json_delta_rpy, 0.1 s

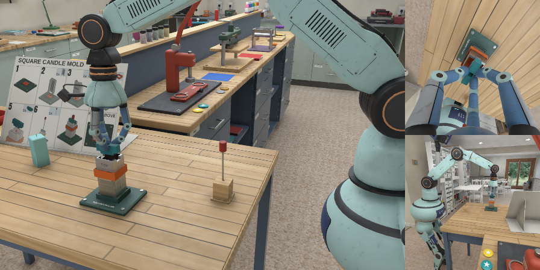R 571 151 155, -4 10 -99, 1 -100 -10, 12, tips 0 -17 147, 10 8 145, -9 8 144. Base. Camera 75 789 507, 35 -85 -39, -93 -38 0

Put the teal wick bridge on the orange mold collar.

{"arm": {"position": {"x": 0.5, "y": 0.2, "z": -2.8}, "grip": 0.00}}
